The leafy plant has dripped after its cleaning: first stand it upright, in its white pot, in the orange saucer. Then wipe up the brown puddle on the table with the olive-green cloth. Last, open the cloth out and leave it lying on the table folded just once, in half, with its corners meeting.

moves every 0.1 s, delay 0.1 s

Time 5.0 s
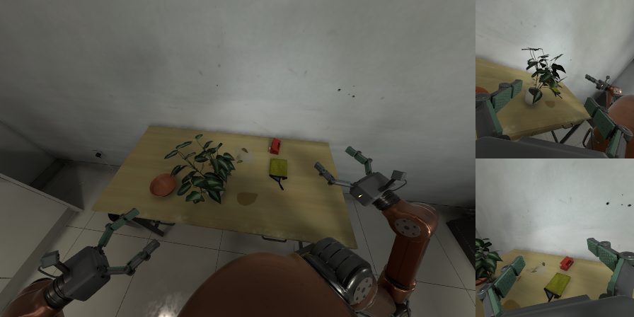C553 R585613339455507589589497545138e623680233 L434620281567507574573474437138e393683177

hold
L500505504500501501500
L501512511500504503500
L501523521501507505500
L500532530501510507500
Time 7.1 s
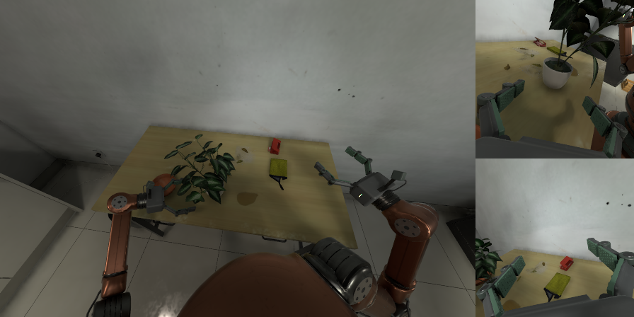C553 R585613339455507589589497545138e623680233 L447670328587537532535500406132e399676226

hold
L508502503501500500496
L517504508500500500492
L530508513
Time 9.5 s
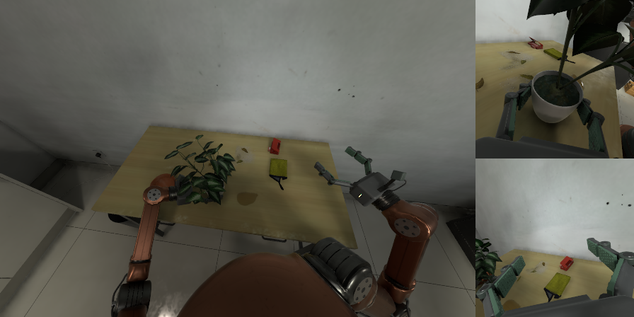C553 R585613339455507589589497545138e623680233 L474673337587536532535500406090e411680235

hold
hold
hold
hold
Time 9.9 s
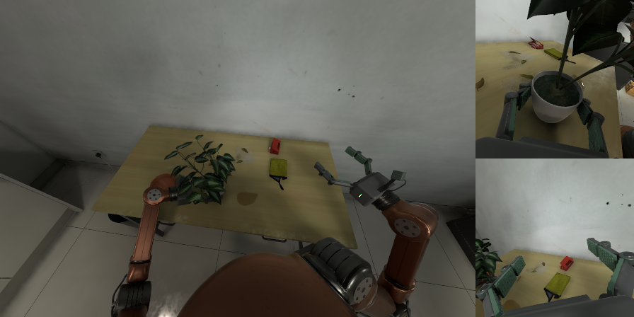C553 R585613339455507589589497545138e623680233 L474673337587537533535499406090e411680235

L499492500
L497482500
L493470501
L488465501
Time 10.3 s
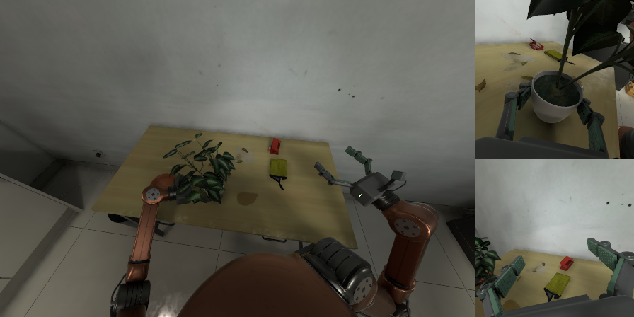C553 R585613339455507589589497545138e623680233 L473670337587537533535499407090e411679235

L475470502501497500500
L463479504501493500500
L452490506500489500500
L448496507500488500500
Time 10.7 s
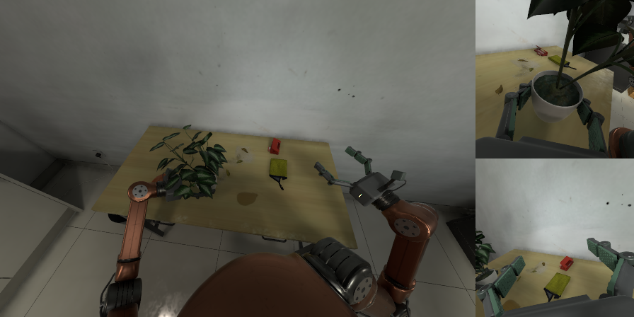C553 R585613339455507589589497545138e623680233 L463661339585537538540500409090e405674236

L446501507500487500500e486501483
L446502507500487500500
L446502507500487500500
L446501507500488500500
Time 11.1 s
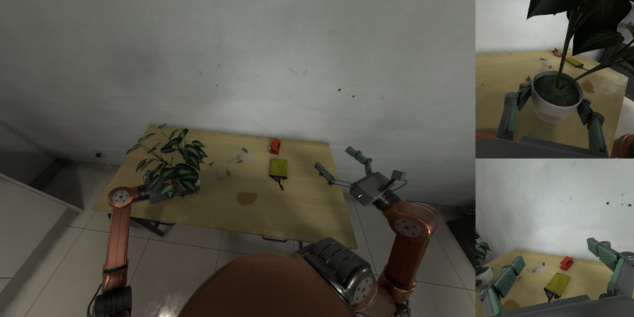C553 R585613339455507589589497545138e623680233 L444661341578537551554500416090e400674230

L446501507500488500500
L446502507500487500500
L447501507500487500500
L449502506500488501500
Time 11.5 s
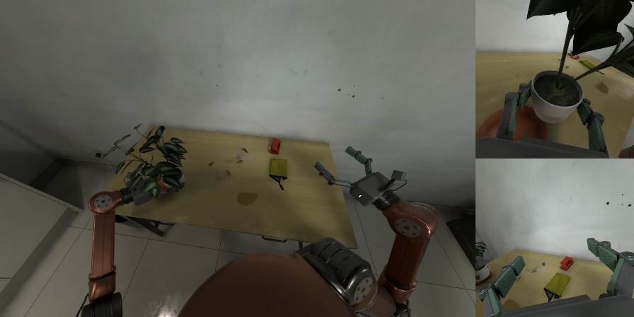C553 R585613339455507589589497545138e623680233 L424662344570536562567500425090e395672225

L456500505500490501500
L466501504500492501500
L480499502
L491499501500497500500
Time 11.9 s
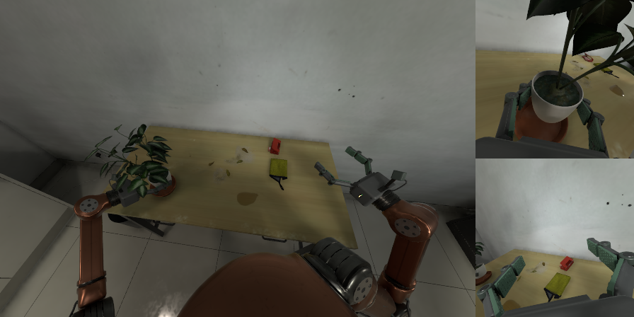C553 R585613339455507589589497545138e623680233 L409662346561537570575500434090e391670222

hold
hold
hold
hold
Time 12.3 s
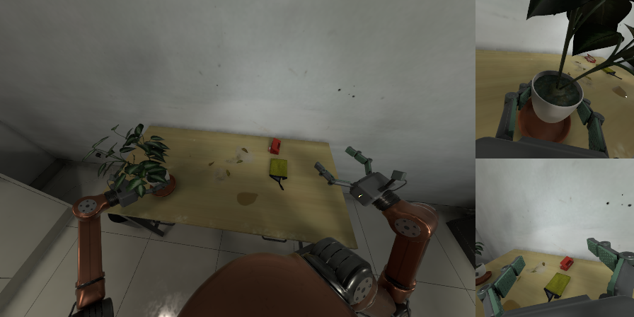C553 R585613339455507589589497545138e623680233 L408662346560537571576500435090e391670222

L500505499
L499511499
L499516499e507509498
L499516499
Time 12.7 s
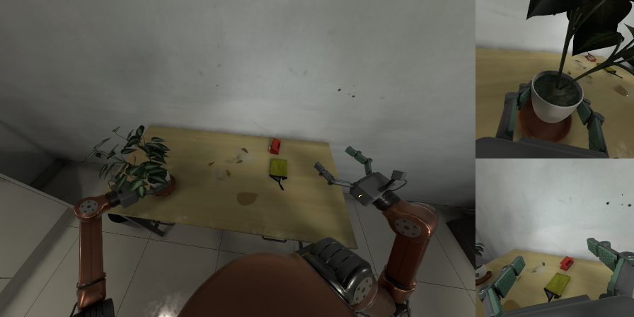C553 R585613339455507589589497545138e623680233 L407665346560537571576500435090e391670221

L501516499
L501515499
L500509500
L500503500500500500530
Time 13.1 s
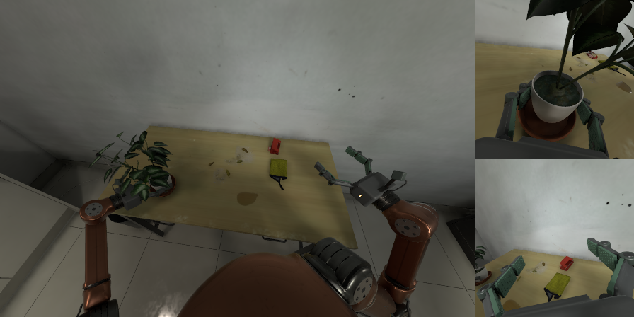C553 R585613339455507589589497545138e623680233 L408671346560537571576500435090e394674220

L500501500
hold
hold
hold
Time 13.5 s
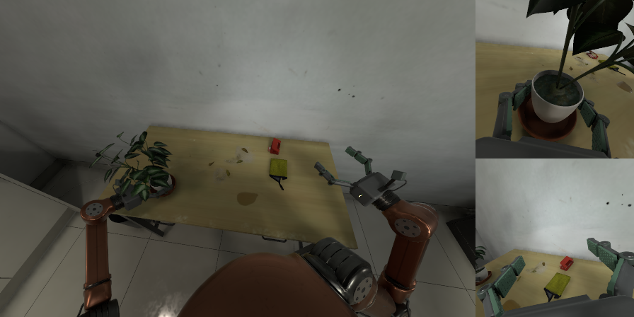C553 R585613339455507589589497545138e623680233 L407671346560537571576500435106e394674221

hold
hold
hold
hold
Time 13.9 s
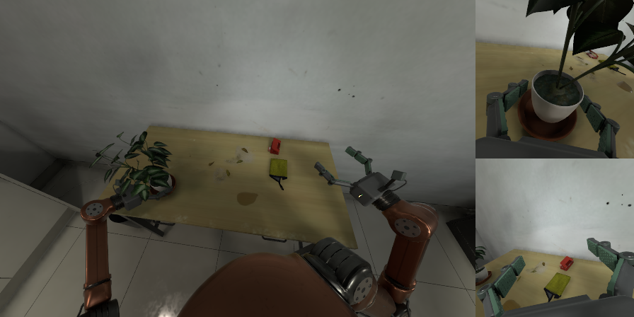C553 R585613339455507589589497545138e623680233 L407672346560537571576500435120e394674221

hold
R501505507496501499493 L492500493
R503512515492502499481 L484501486
R505520525486504498500 L475501477
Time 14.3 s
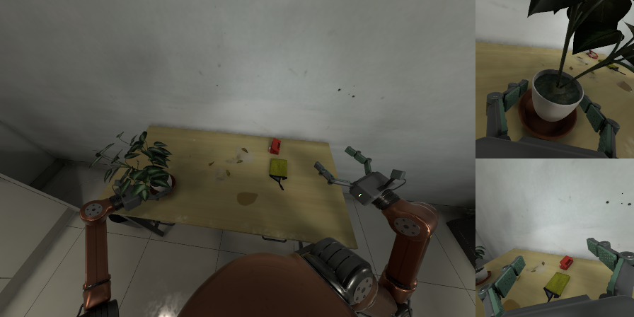C553 R585614341456510589589498545135e623680233 L406672344560537571576500435120e394674220

R506525532483505498473 L471501472
R507529536480506497500 L466498465
R505530536479506497477 L463495460
R501531533479506496500 L463490455e487497470
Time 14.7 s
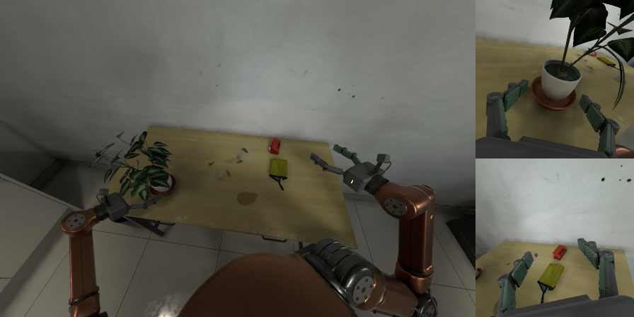C553 R587623352461530587592504539102e635668238 L395672334560537571576500435120e390674213

R496530530479507496486 L465486455
R491531525480509496500 L472485461
R485530520481511497487 L479486470
R479530514482512497500 L489491482
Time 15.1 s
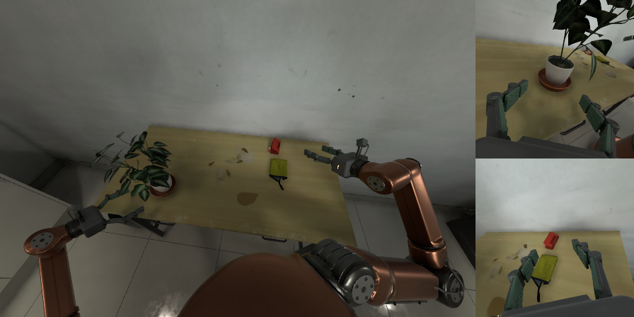C553 R585634363471553580595509529082e647650251 L383667318560537571576500435120e385672202

R473529510483513497489
R468529507483514496500
R465528504483514496488
R463528502483514496500
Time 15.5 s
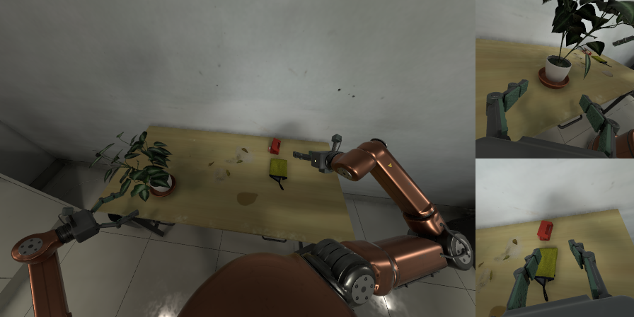C553 R575646367486570570599509511068e650634271 L381665315560537571576500435120e384671198

R463529501483514497489
R463529502483513497500
R465528502484513497492
R470522501486511497500
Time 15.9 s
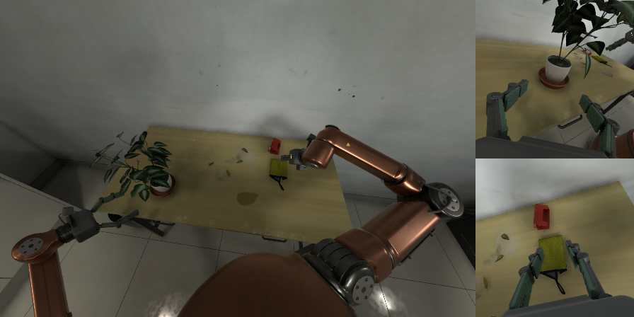C553 R562656368500584554600505492053e644615298 L382665315560537571576500435120e384671199

R477517500489509498500
R487510500
R494504500497502500500
hold
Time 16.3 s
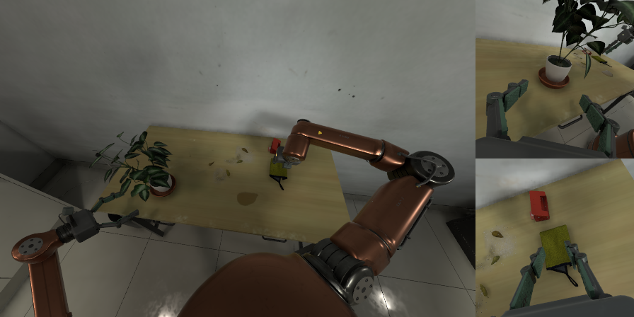C553 R554662368508590543598500481049e632599314 L382665315560537571576500435120e384671199

hold
hold
R501506501
R502514503500498500500
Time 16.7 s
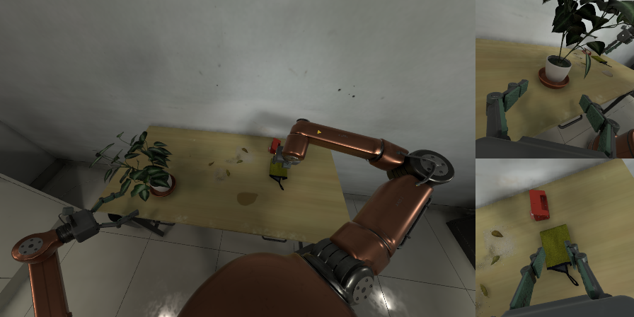C553 R554662368508590543598500481049e632598314 L382665315560537571576500435120e384671199

R504524505
R504530506500497500500e502499498
R503529505
R502525502
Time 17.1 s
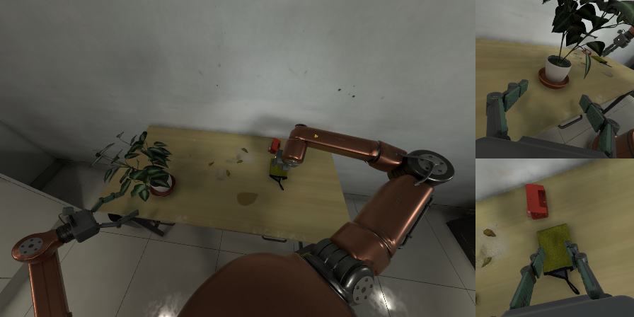C553 R555671370507590543599500484049e632598314 L382665315560537571576500435120e384671199

R501520500
R500516499
R500510500
hold
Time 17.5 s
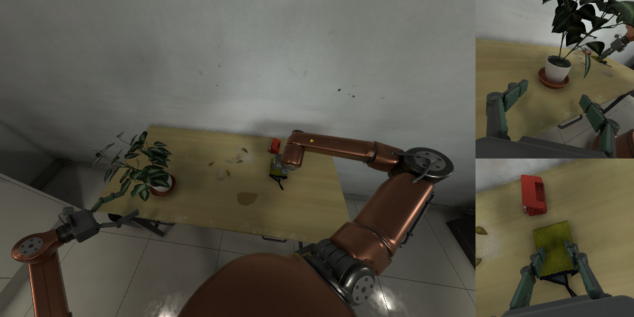C553 R555677371507590544599500484049e631597315 L382665315560537571576500435120e384671199

hold
hold
hold
R501506499499500501490
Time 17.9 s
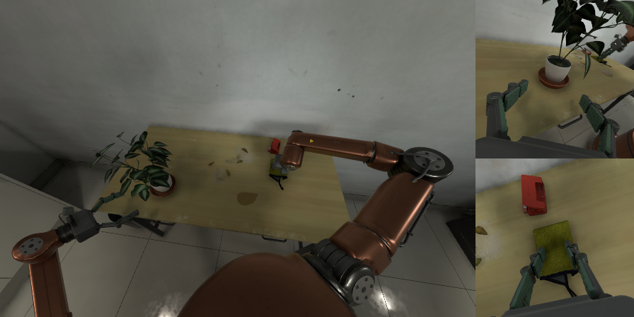C553 R555677371507590544599500484049e631597315 L382665316560537571576500435120e384671199

R501506499499500501490
R501506499499500500490
R502507500499500500490
R502507500499500500490
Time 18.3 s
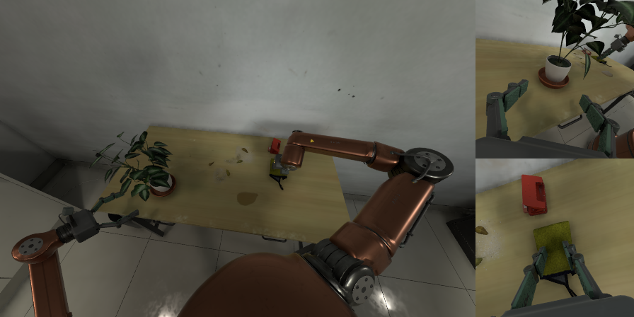C553 R555677371507590544599500485040e631597315 L382665315560537571576500435120e384671199

R502506500499500500490
R502507500500500500490
R501507500500500500490
R501506499499500500490
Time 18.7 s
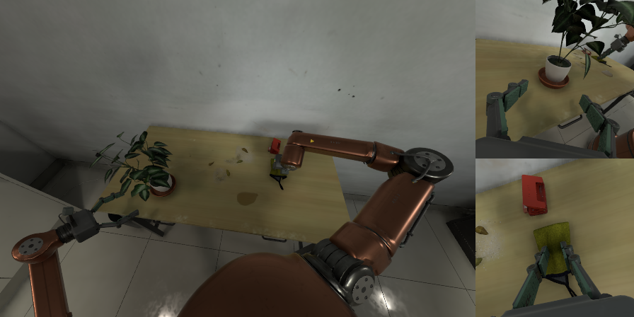C553 R555677371507589544599500485030e631597315 L382665315560537571576500435120e384671199

R502506499499500500490
R502506499499500500490
R502506499499500500491
R502506500499500500492
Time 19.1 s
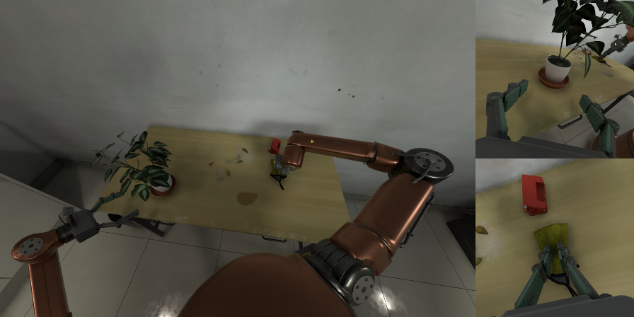C553 R555677371506589544599500485014e631597315 L382665315560537571576500435120e384671199

R501506500499501500493
R501505500499501500494
R502505499499500500494
hold
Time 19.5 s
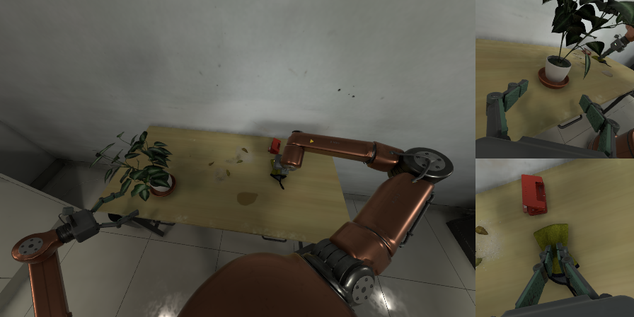C553 R555677371507590544599500484011e631597315 L382665315560537571576500435120e384671199

hold
hold
hold
hold
